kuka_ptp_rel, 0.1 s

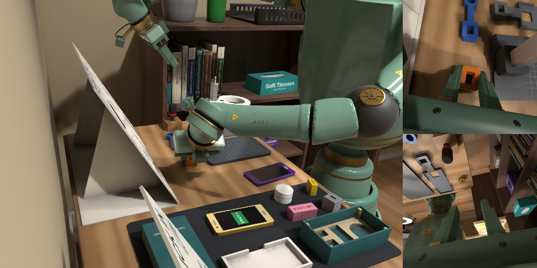R joints 104 35 -110 63 -117 142 -28, 485 -295 204, -60 1 -80, -1 -100 0, 36. L joints 62 11 -70 60 111 -72 -47, 524 -37 17, -11 -63 -77, -99 17 0, 27. Torso joints 312. Base. Camera 837 647 432, -40 -81 -42, -90 42 5

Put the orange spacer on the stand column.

L: PTP_REL {A1 0.45, A2 0.56, A3 -0.04, A4 1.29, A5 0.15, A6 -0.40, A7 1.18}
L: GRIP(15.5)
